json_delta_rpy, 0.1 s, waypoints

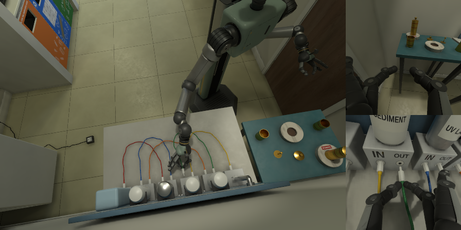R 467 -743 51, 61 -48 -63, -43 -87 24, 2, tips 0 -12 145, 23 84 143, 0 7 147, -23 78 145. L 434 317 131, 89 -31 -34, -34 -94 -2, 26, tips 0 23 145, 23 -102 129, 0 -21 147, -23 -100 132. Base. Camera 576 -814 1138, -36 17 -92, 53 84 -5

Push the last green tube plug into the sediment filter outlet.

{"right": {"position": {"x": 7.5, "y": -0.4, "z": 0.8}, "rotation": {"roll": 0.5, "pitch": 0.3, "yaw": 0.0}, "grip": 0.00, "thumb": {"thumb_x": 0.0, "thumb_y": 9.6, "thumb_z": -4.3}, "index": {"index_x": 0.0, "index_y": 4.6, "index_z": -3.1}, "middle": {"middle_x": 0.0, "middle_y": -15.2, "middle_z": -7.2}, "ring": {"ring_x": 0.0, "ring_y": -0.1, "ring_z": 0.1}}, "left": {"position": {"x": -0.5, "y": 0.0, "z": 0.5}, "index": {"index_x": 0.0, "index_y": -0.1, "index_z": -0.1}, "middle": {"middle_x": 0.0, "middle_y": -0.2, "middle_z": -0.4}, "ring": {"ring_x": 0.0, "ring_y": -2.7, "ring_z": -2.4}}, "base": {"forward": 0.2, "left": -0.1, "turn_left": 0.0}}
